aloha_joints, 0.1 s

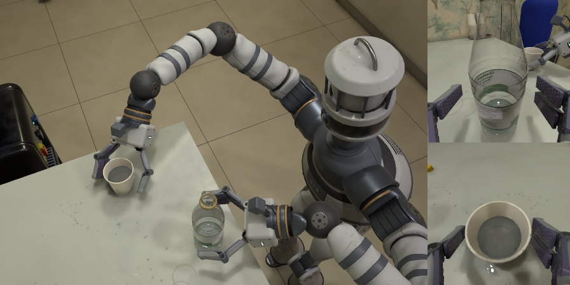R joints 152 34 56 74 -39 -46 164, 590 -118 1097, 54 56 -63, 68 -73 -6, 101. L joints 151 53 83 125 -111 -50 -118, 466 84 1153, 83 -47 -31, -49 -87 0, 110. Torso joints 404. Camera 592 398 1923, -24 -52 -82, -91 42 1
[2.635, 0.931, 1.452, 2.180, -1.936, -0.873, -2.059, 0.92, 2.647, 0.593, 0.984, 1.293, -0.675, -0.802, 2.856, 0.84, 0.404]

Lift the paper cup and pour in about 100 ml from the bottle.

[2.634, 0.931, 1.452, 2.179, -1.936, -0.873, -2.059, 0.92, 2.647, 0.592, 0.984, 1.293, -0.675, -0.802, 2.856, 0.92, 0.404]
